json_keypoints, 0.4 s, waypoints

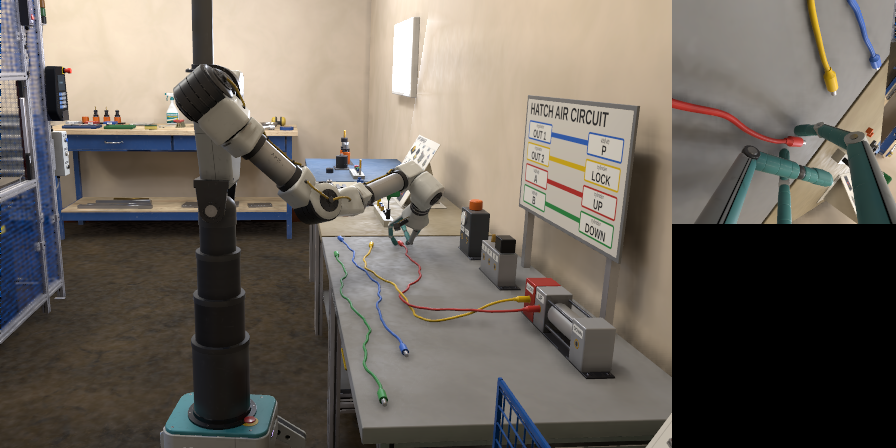R 524 319 6, -18 65 -74, -19 72 67, 52, tips 0 53 154, 19 12 200, -19 11 199. Base. Camera 402 -1666 545, -5 97 -23, 100 5 1
{"arm": {"points": [545.0, 241.3, 94.8, 530.3, 293.2, -18.3, 516.9, 344.8, 30.1], "thumb": [0.0, 53.1, 153.8], "index": [19.1, 11.5, 199.6], "middle": [-18.7, 11.3, 199.4]}, "base": [0.0, 0.0, 0.000]}

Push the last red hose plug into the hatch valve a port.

{"arm": {"points": [545.0, 241.2, 94.9, 527.5, 303.8, -8.1, 519.7, 333.9, 20.0], "thumb": [0.0, 52.8, 154.6], "index": [2.8, 2.0, 197.6], "middle": [-3.3, 1.8, 197.4]}, "base": [0.1, 0.0, 0.000]}
